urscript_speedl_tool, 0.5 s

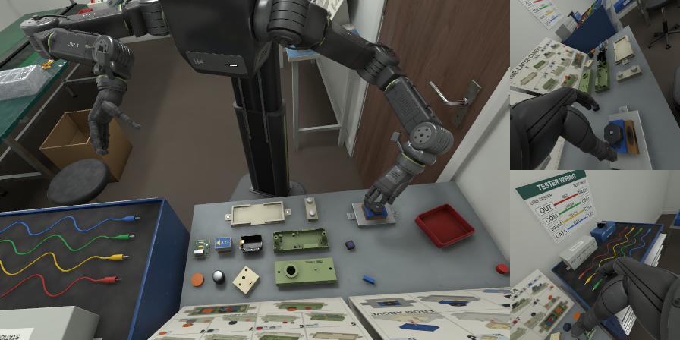R -366 373 450, 50 58 -65, -86 24 -44, 81, tips 13 -10 103, 18 89 104, 3 90 105, -11 90 102, -24 88 86. L 267 652 421, 0 100 0, 86 0 52, 75, tips 13 5 104, 20 -81 105, 5 -84 105, -8 -34 55, -18 -33 50. Base. Camera 1563, -10 76 65, 99 13 0

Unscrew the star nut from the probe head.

speedl(in_tool([0.000, 0.000, 0.000, 0.00, 0.00, 0.00]), a=5) # right
rq_move(0) # right
set_thumb([0.000, 0.000, 0.000]) # right
set_index([0.000, 0.000, 0.000]) # right
set_middle([0.000, 0.000, 0.000]) # right
set_ring([0.000, 0.000, 0.000]) # right
set_little([0.000, 0.000, 0.000]) # right
speedl(in_tool([-0.005, 0.008, 0.080, 0.00, 0.00, 0.02]), a=5) # left
rq_move(98) # left
set_thumb([0.000, -0.028, 0.000]) # left
set_index([0.000, 0.014, 0.000]) # left
set_middle([0.000, 0.016, 0.000]) # left
set_ring([0.000, 0.000, 0.000]) # left
set_little([-0.001, 0.000, -0.003]) # left
set_base([0.000, 0.000, 0.000])
